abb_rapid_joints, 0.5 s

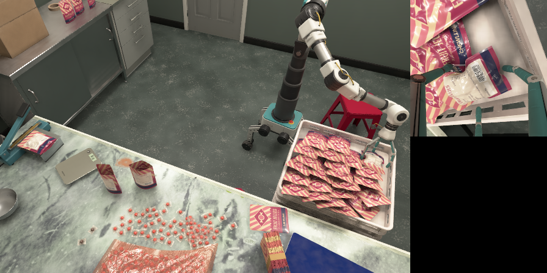R joints 58 38 -78 59 53 -76 -9, 658 -479 20, 3 -32 -95, 81 56 -16, 141, tips 0 -79 200, 63 36 200, -68 39 199. Torso joints 445. Base. Camera 342 -1832 1349, -34 56 -75, 85 52 0
MoveAbsJ [58.2,38.5,-78.2,59.3,53.4,-75.8,-9.0], vmax, fine, tool0;
g_MoveTo 141.1;
Set_thumb [0.0,-79.1,199.5];
Set_index [63.2,36.5,200.4];
Set_middle [-68.2,39.4,199.5];
Set_torso [445.1];
Set_base [0.0,0.0,0.0];

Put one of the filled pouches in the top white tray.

MoveAbsJ [58.5,39.6,-77.8,62.2,53.3,-77.6,-8.0], vmax, fine, tool0;
g_MoveTo 158.3;
Set_thumb [0.0,-87.5,198.0];
Set_index [77.6,45.4,197.6];
Set_middle [-69.4,40.2,199.2];
Set_base [-0.2,0.1,0.0];
